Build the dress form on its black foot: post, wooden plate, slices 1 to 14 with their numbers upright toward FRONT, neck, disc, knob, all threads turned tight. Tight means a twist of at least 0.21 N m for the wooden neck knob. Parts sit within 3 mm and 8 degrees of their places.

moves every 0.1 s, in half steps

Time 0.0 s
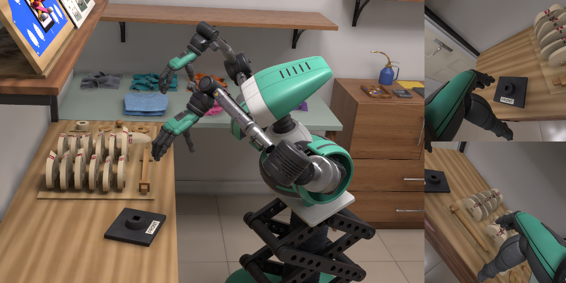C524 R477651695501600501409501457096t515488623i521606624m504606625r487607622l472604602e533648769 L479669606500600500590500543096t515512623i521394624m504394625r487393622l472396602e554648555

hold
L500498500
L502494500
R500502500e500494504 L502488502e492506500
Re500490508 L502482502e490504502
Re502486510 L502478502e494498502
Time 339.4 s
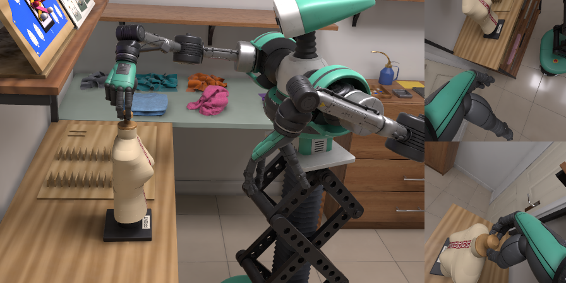C524 R446635591499600501483501401024t514529624i525568625m506567625r490540561l479540555e484613684 L542636503529594483581466452096t515512623i521394624m504394625r487393622l472396602e617613524

R502498502498602500500r500500497l500500498
R502498500496604498500
R502498498498602498500t504521493i497488497r500500497l500501498
R500498498498604498500m500491497l500501498e512460464
R500500498498604500500t504520494i497489497r499501498
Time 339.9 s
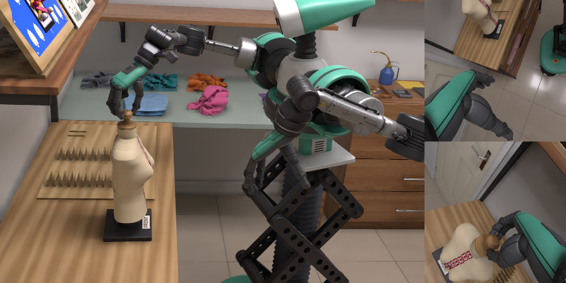C524 R446635591500600500413500451024t514529624i524568625m505567625r491540558l479541552e484605687 L542636503529594482581466452096t515512623i521394624m504394625r487393622l472396602e617614524

R500500498498604500500t504519494l500501499
R502500498500604500500m500492497l500501499e531472414
R500500498500604498500r500501499
R500500500500606498500
R502500500500584498500
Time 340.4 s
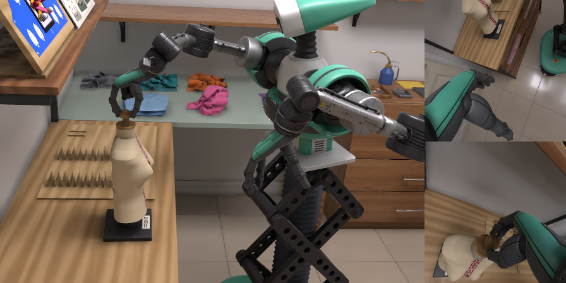C524 R446635591499600499407500536024t515529624i523568625m505567625r490542556l478542551e492600666 L542636503529594482581466452096t515512623i521394624m504394625r487393622l472396602e617613524

R504500500502546500500r500502499
hold
hold
hold
hold
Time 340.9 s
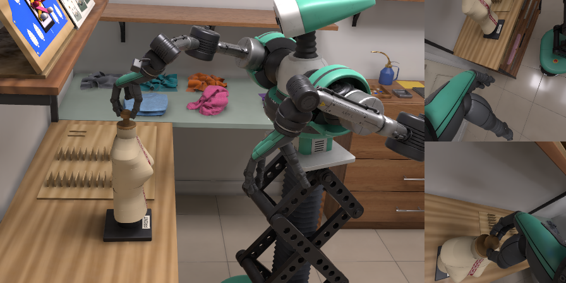C524 R446635591499600500411499546024t515529624i523568625m505567625r490543556l478542551e496600660 L542636503529594482581466452096t515512623i521394624m504394625r487393622l472396602e617613524

hold
hold
R502500498
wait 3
Rt502510498i499494499m500496499
Rt500499500i500499500m500499500
Ri500501500m500501500
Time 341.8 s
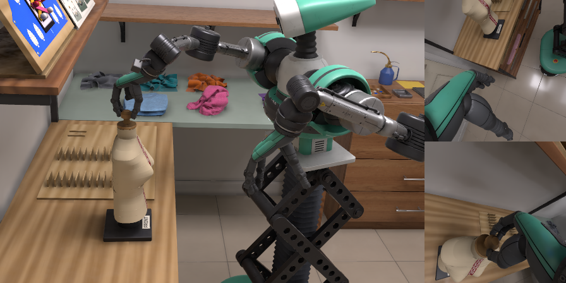C524 R447635591499600500411499546025t515528624i523569626m505567625r490543556l478542551e496600659 L542636503529594482581466452096t515512623i521394624m504394625r487393622l472396602e617613524

Rt500499500i500502500m500502500
Rt500499500i500503500m500503500
Rt500498500i500503500m500503500
Rt500496500i500503500m500504500
Rt500497500i500501500
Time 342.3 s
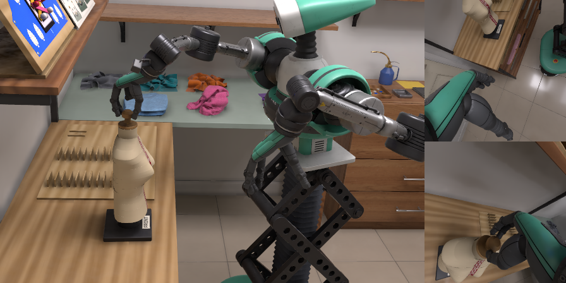C524 R447635591499600500411499546033t514524624i524573626m505571625r490543556l478542551e496600659 L542636503529594482581466452096t515512623i521394624m504394625r487393622l472396602e617613524

Rt500497500m500501500r500499502l500499501
Rm501500500r500498504l500498504
R500500500500480500500t501498500m501500500r500497505l500499503
R498500500500442500500m501501500r500499506l501499505
R498498504500410500500e453496595
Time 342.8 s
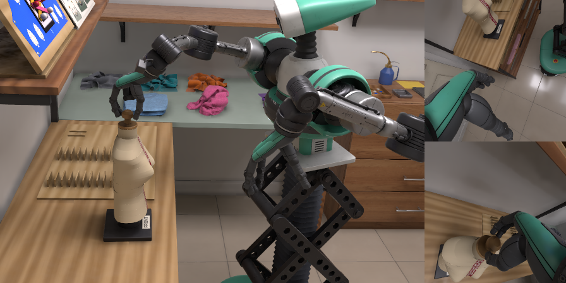C524 R447635590499600500405499531037t515521624i524573626m506573625r490540561l478540555e493600664 L542636502529594483581466452096t515512623i521394624m504394625r487393622l472396602e617613524

R500498504500398500500r500501503l500500503
R502498504500396500500r500500502l500500502
R502498500500396500500r500500502l500500502
R500498500500396500500e479530568
R500498500500396500500r500499501
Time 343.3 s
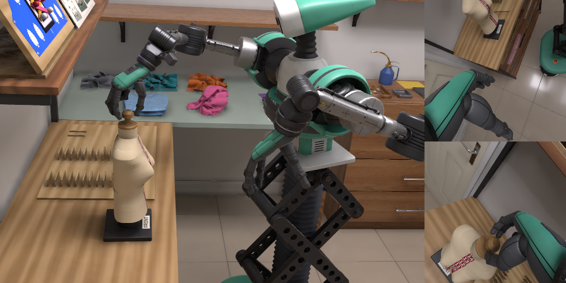C524 R447635591500600501415500447037t515521624i524573626m506573625r490541565l478540559e485604685 L542636503529594482581466452096t515512623i521394624m504394625r487393622l472396602e617613524

R498498502500396500500
R498498502500396500500
R498500500500398500500i500499499
R500500500500398500500t500506499i500496499m500497499r500500499
R500500500498418500500t500501500i500498500m500498500r500500501e505504454
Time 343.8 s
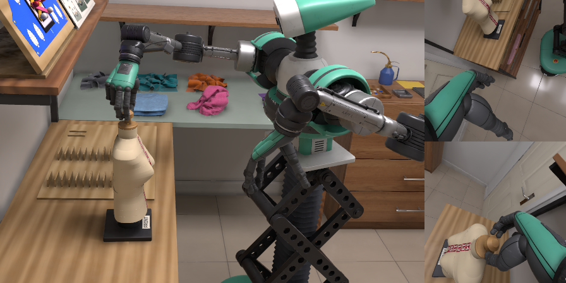C524 R446635591500600501487501401035t515522624i523572625m506573625r490540566l478540559e484612685 L542636503529594482581466452096t515512623i521394624m504394625r487393622l472396602e617613524

R500500498498454500500t500504500r499500500
R500498500t501512498i499494499m500494499r500501498l501500498
Rt502522494i499489497m499490497r500500497
Rt501517496i499491498r500500497l501500497
Rt502520494i499489497m500491497r500500497
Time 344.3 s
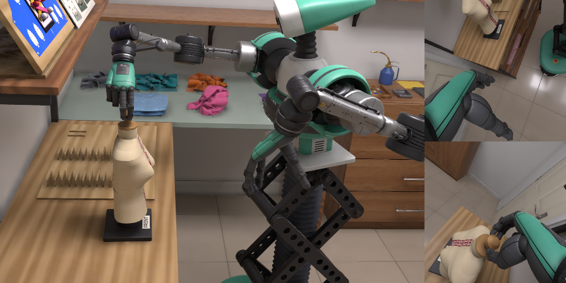C524 R447635591500600500508500400025t515528623i523569625m506568624r490540563l479540557e484612682 L542636503529594482581466452096t515512623i521394624m504394625r487393622l472396602e617613524

R500500500500520500500r500500497l500500498
R500500500500558500500t502521493i499486497m500489497r500500497l500500498
R500498502500590500500r500500497l500500498
R502498502500602500500i498487497l500501498
R502500500498604500500t503522493r500501497l500501498
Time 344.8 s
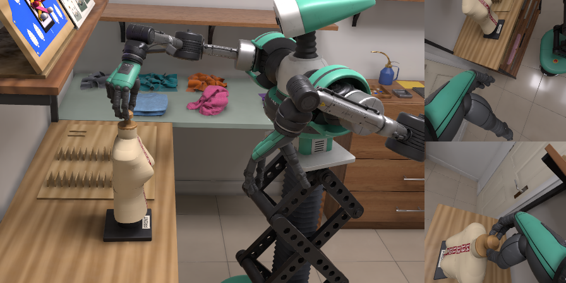C524 R446635591499600500458500409024t514528624i524567625m506567625r490540559l479540554e483610689 L542636503529594482581466452096t515512623i521394624m504394625r487393622l472396602e617613524

R502500496498604500500
R500500496498604498500m500491497l500501498e512458466
R500500498498604498500
R498500500500604500500t504521493i498489497r500501499
R500502498500604500500
